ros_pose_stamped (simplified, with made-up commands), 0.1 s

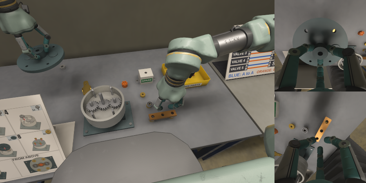R 354 -171 132, 7 0 -100, -100 4 -7, 26, tips 0 -21 146, 18 10 146, -19 10 147. L 589 274 260, 0 0 -100, 50 -87 0, 33, tips 0 25 145, 22 -12 146, -21 -12 146. Camera 101 -14 570, 60 -11 -79, -18 -98 0
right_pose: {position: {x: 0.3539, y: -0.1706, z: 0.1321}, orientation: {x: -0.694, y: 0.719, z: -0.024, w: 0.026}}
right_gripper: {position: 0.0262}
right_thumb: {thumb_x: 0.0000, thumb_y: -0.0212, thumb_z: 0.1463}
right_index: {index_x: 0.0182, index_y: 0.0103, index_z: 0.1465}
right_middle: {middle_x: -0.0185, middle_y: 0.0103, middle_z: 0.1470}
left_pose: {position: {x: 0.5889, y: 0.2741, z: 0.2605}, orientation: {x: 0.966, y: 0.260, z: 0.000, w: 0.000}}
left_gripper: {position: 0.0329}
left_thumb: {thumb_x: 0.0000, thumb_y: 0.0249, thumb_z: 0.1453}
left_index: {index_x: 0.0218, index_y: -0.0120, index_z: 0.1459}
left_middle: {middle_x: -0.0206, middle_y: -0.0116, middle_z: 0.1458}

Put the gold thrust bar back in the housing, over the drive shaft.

right_pose: {position: {x: 0.3521, y: -0.1761, z: 0.0836}, orientation: {x: -0.705, y: 0.708, z: -0.027, w: 0.027}}
right_gripper: {position: 0.0263}
right_thumb: {thumb_x: 0.0000, thumb_y: -0.0215, thumb_z: 0.1467}
right_index: {index_x: 0.0178, index_y: 0.0106, index_z: 0.1462}
right_middle: {middle_x: -0.0182, middle_y: 0.0106, middle_z: 0.1462}
left_pose: {position: {x: 0.5888, y: 0.2742, z: 0.2627}, orientation: {x: 0.966, y: 0.260, z: 0.001, w: 0.000}}
left_gripper: {position: 0.0184}
left_thumb: {thumb_x: 0.0020, thumb_y: -0.0031, thumb_z: 0.1303}
left_index: {index_x: -0.0123, index_y: 0.0120, index_z: 0.1179}
left_middle: {middle_x: 0.0084, middle_y: 0.0034, middle_z: 0.1268}
